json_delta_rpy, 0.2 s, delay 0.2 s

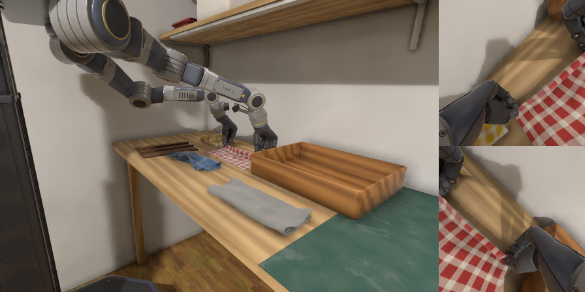R 644 -90 787, -20 -3 -98, 97 13 -20, 0, tips 15 37 126, 21 50 125, 4 48 126, -12 47 122, -28 49 109. L 645 126 788, -19 2 -98, -97 12 19, 0, tips 16 -41 125, 22 -53 126, 3 -49 126, -13 -47 122, -27 -49 109. Base. Camera 0 -721 1070, 56 78 -27, 82 -58 1

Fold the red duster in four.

{"right": {"position": {"x": 3.0, "y": 0.4, "z": -2.0}}, "left": {"position": {"x": 3.3, "y": 0.0, "z": -2.3}, "rotation": {"roll": 0.0, "pitch": 0.3, "yaw": 0.0}}}
